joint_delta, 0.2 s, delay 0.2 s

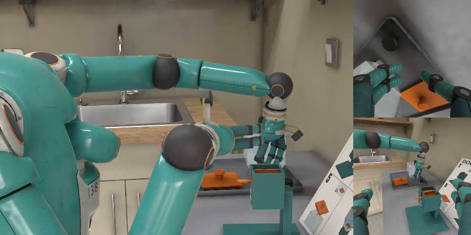R joints 29 14 7 134 74 -82 67, 388 -46 279, 35 92 -17, 94 -34 7, 126, tips 0 -75 146, 12 74 147, -12 74 147. L joints 84 49 -76 52 -98 90 -114, 588 365 77, -5 23 -97, -71 -70 -13, 29, tips 0 22 144, 12 -24 145, -12 -24 145. Torso joints 487. Base. Camera 232 -974 529, 8 97 -22, 100 -9 -2

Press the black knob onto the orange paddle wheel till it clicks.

L503492504511484489683511t500506502i500497501m500495501 B500500500
